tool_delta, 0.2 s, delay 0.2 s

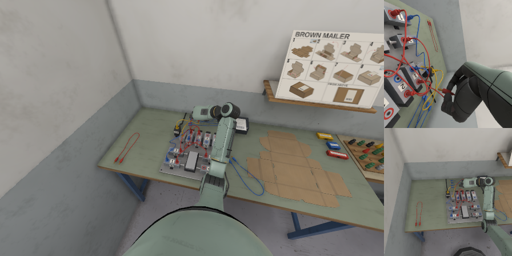R 41 570 637, -5 76 65, -99 -13 8, 0, tips 22 41 128, 25 67 130, 8 54 76, -14 52 68. Base. Head 7 46. Camera 755, 0 72 70, 100 0 0

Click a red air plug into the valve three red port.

R540432528493486472499t501507497i501493497m500500500r500500500 B500500500
